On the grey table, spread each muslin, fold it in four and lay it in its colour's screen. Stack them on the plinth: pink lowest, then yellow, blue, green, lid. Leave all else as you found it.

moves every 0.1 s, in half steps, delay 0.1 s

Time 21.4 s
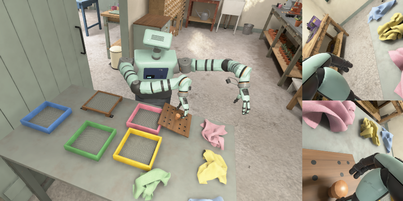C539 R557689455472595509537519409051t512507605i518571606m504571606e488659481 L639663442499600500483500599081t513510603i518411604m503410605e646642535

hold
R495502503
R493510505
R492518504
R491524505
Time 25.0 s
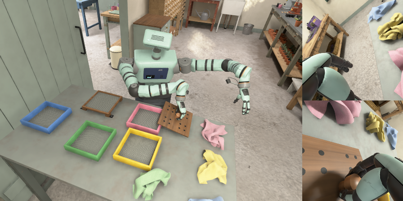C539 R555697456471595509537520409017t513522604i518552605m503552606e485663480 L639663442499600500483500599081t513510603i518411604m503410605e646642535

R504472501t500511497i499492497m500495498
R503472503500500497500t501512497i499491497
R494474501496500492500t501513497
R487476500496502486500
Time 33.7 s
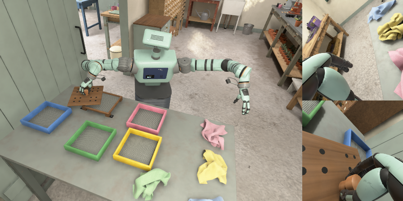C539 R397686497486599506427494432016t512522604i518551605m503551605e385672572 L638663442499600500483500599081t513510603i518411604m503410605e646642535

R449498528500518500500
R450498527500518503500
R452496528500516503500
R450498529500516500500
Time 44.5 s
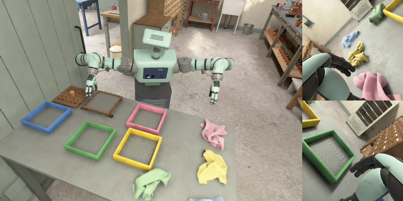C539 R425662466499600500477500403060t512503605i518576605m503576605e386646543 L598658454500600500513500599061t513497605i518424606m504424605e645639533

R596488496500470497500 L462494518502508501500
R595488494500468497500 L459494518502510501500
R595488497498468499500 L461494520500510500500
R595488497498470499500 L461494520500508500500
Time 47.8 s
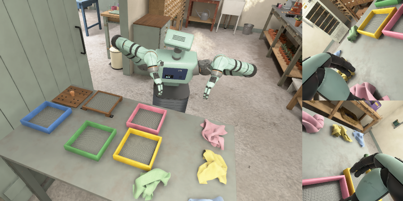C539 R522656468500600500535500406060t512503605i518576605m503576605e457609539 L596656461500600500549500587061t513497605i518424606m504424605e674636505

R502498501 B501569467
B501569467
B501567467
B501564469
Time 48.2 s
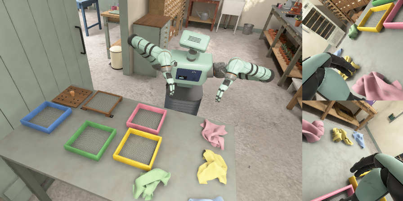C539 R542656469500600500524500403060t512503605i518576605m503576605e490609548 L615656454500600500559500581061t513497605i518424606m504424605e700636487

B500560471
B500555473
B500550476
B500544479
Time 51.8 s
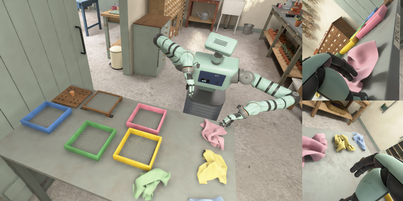C539 R567656468500600500510500400060t512503605i518576605m503576605e524609553 L634708448460591485585542532034t513484605i518438605m504438605e742668477

hold
L500488500503496497500t500505500i500495500m500495500
L500478497505490491500
L502470494507484485500
L502464491509480482500i500498500
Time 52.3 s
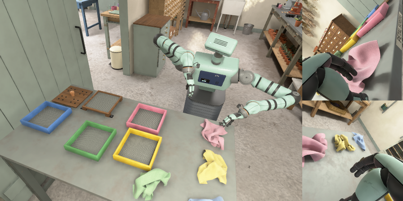C539 R567656468500600500510500400060t512503605i518576605m503576605e524609553 L634706448464592485585539536040t512487605i518435605m504434605e742667476

L502462491509480482500
L502462491509480482500
L503462490509478482500
L502462488511478483500
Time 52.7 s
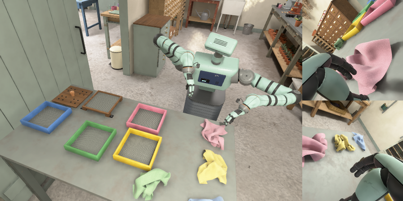C539 R567656468500600500510500400060t512503605i518576605m503576605e524609553 L635699445479597488582524551043t512488605i518433605m504433605e737662471

L500466484510478485500
L498468480511476486500
L499468479510476488500
L499468479509476489500
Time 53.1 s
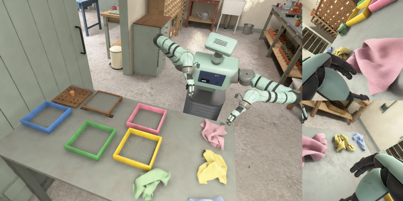C539 R567656468499600500510500400060t512503605i518576605m503576605e524609553 L636691441493600495573508568043t512488605i518433605m504433605e729656464

L500474484508480491500
L499480492505488494500
L500488497503494497500
hold
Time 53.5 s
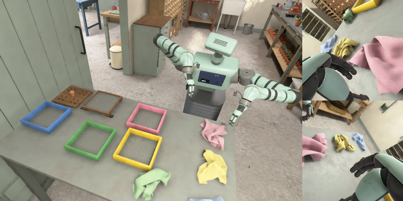C539 R567656468500600500510500400060t512503605i518576605m503576605e524609553 L636687438499600500564501577043t512488605i518433605m504433605e725653462

hold
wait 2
L502498501
L503500500
hold
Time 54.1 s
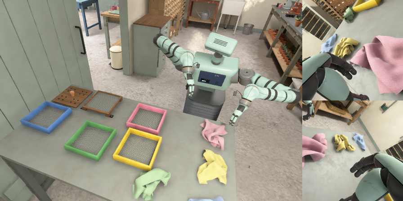C539 R567656468500600500510500400060t512503605i518576605m503576605e524609553 L636687438500600500564500577043t512488605i518433605m504433605e725653462

hold
hold
R497496503
R487496503497504500500
R468492505496510499500
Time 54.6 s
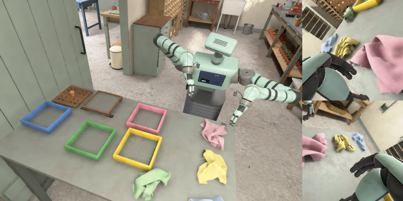C539 R567656468500600500509500400060t512503605i518576605m503576605e523610554 L636687438500600500564500577043t512488605i518433605m504433605e725653462

R444490509494516498500e486506530
R423490512491520495500e480508543
R409490517489526494500e471518551
R399498523488530490500e466530558
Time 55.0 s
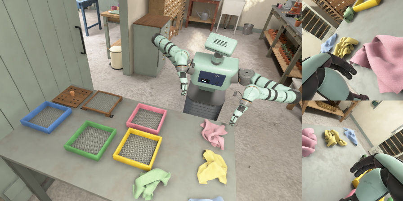C539 R553654469502600494496494400060t512503605i518576605m503576605e518613564 L636687438500600500564500577043t512488605i518433605m504433605e725653462

R395510528487530487500e461544561
R398524531487528484500e458558558
R412540529488524483500e455572549
R434558521490518484500e456586532
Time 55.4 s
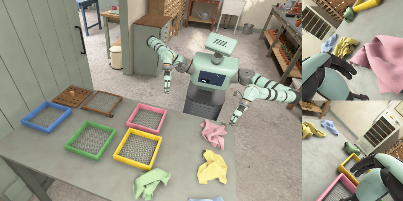C539 R531659475511598483474486404060t512503605i518576605m503576605e508627577 L636687438500600500564500577043t512488605i518433605m504433605e725653462

R462570508492510488500e458594510
R500576490491500492500e463600485
R541574474493490497500e470594458
R580566462492480501500e477594430 Le497504497
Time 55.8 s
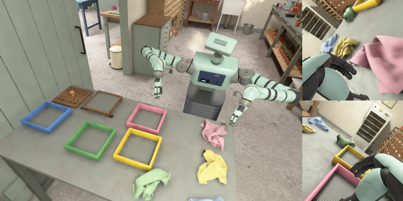C539 R525672474519595475468482407060t512503605i518576605m503576605e501644578 L636687438500600500564500577043t512488605i518433605m504433605e725653462

R615550454487472503500e486588406
R640536454485466506500e500572389
R654522463485462509500e512550381
R661510476484460513500e523528380
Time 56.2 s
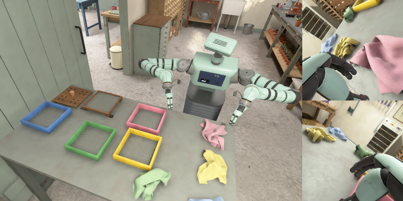C539 R552686463522593472490473404060t512503605i518576605m503576605e499663552 L636687437500600500564500577043t512488605i518433605m504433605e725653462

R657502491483460515500e531512386
R644496504482462516500e536498398 L502496501500500500500
R624496513483466515500e537490414
R600496519486470511500e534486432 L500496503
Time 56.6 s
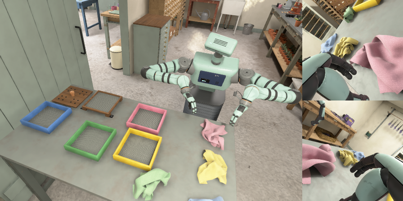C539 R584687461519592466522463410060t512503605i518576605m503576605e506663530 L636687437500600500563500577043t512488605i518433605m504433605e725653462

R576496521488476511500e529486449
R551496516491482508500e523488465
R530496511495490503500e512494482
hold
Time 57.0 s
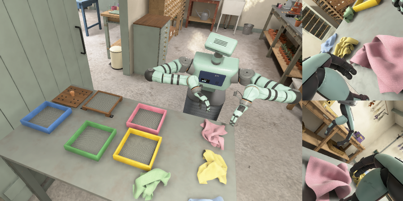C539 R599687464518591462538458417060t512503605i518576605m503576605e510660522 L636687437500600500564500577043t512488605i518433605m504433605e725653462

hold
hold
R497504497504506501500t500504500i500493500m500494500
R495510493509512502500t500510500i500488500m500489500
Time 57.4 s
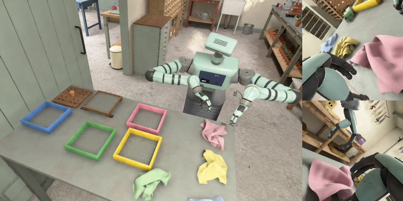C539 R600687464518591462539458418060t512503605i518576605m503576605e511660521 L636687438500600500564500577043t512488605i518433605m504433605e725653462

R492516488513518503500t500510500i500487500m500488500
R489520486517524504500t500510500i500488500m500488500
R489520486519526505500t500510500i500488500m500488500
R489522486519526505500t500510500i500488500m500488500
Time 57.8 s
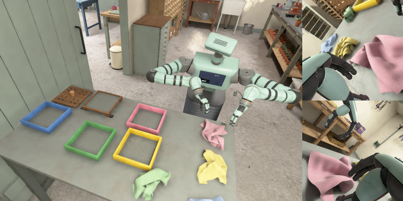C539 R597692461511595471526469409035t512513605i518561605m503562605e515659516 L636687438500600500563500577043t512488605i518433605m504433605e725653462

R487522484519526505500t500510500i500495500m500495500
R486522486519526505500t500510500i500495500m500494500
R487522484519526505500t501507498i500495499m500497499
R487522484517526504500t500501500i500498500m500497500
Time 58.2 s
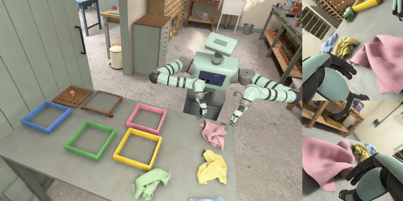C539 R594698458503599484508484402015t513525605i518552605m503553606e520657510 L636687438500600500564500577043t512488605i518433605m504433605e725653462

R493526487516522503500t500504499i500498499m500499499
R500530490514518501500t501513496i500493497m500496498
R503532493513516500500t500501500i500501500m500499500
R507530495510514500500t500504499i500498500m500498500
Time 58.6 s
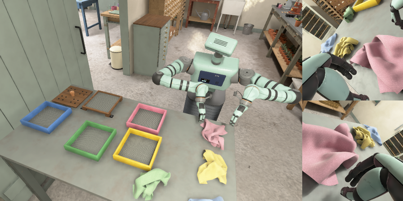C539 R593705455500600496492496400003t513532603i518546603m503549604e525658506 L636687437500600500564500577043t512488605i518433605m504433605e725653462

R511518496t501508497i499495499m500497499
R514504496t500497501i500503501m500501500
R514500496500500500500i500504501m500502501
R515500497
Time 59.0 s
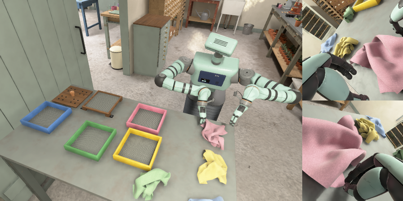C539 R596709454500600500488500401001t513534603i517547604m503548604e529659503 L636687437500600500564500577043t512488605i518433605m504433605e725653462

R513498497
R508498499
hold
hold
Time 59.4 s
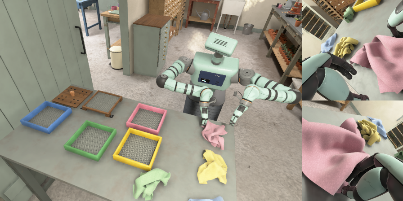C539 R598709453500600500487500401009t513529604i518550605m503550605e530659502 L636687437500600500564500577043t512488605i518433605m504433605e725653462

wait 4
R499498502
hold
R500498503
R500498503
hold
R499498502
R499500502
hold
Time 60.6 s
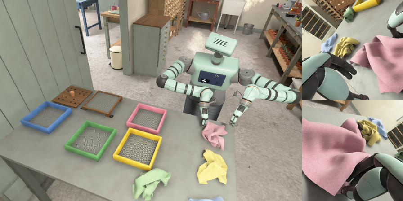C539 R598709453500600500488500401009t513529604i518550605m503550605e530660502 L636687437500600500564500577043t512488605i518433605m504433605e725653462

hold
hold
R496496505
R492498507
R485500509
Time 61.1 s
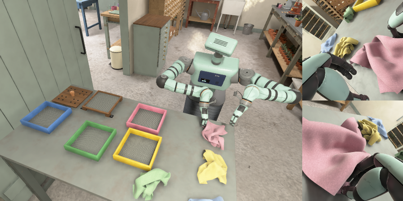C539 R597710453500600500488500401009t513529604i518550605m503550605e530660502 L636687437500600500564500577043t512488605i518433605m504433605e725653462

R481498510
R477498512
R477500512
R476498511
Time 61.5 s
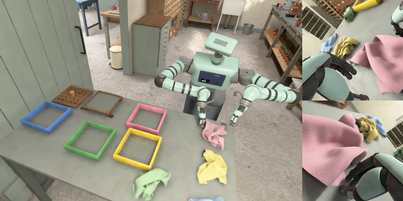C539 R593710455500600500488500401009t513529604i518550605m503550605e525660505 L636687437500600500564500577043t512488605i518433605m504433605e725653462

R476498511
R476500511
R478500511
R477498512
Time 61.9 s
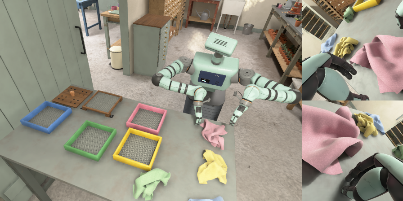C539 R588711457500600500488500401009t513529604i518550605m503550605e521660509 L636687438500600500564500577043t512488605i518433605m504433605e725653462

R477498512
R476500511t499499500m500501500
R476500511
R476498511
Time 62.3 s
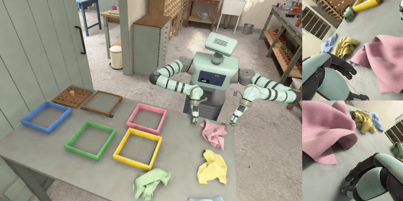C539 R583711459500600500488500401009t513529604i518550605m503550605e517660514 L636687438500600500564500577043t512488605i518433605m504433605e725653462

R476498511t499498501
R477498512
R477498512
R480500509
